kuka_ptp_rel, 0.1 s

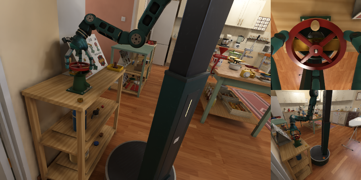R joints -36 14 92 33 -83 126, 383 296 159, 0 0 -100, 6 -100 0, 122, tips 0 -69 154, 60 35 153, -60 35 153. Torso joints 829. Base. Camera -400 632 438, 62 -66 -43, -67 -73 15

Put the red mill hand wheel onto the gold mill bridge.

PTP_REL {A1 0.00, A2 -0.01, A3 -0.33, A4 0.03, A5 0.29, A6 -0.19}
GRIP(107.0)
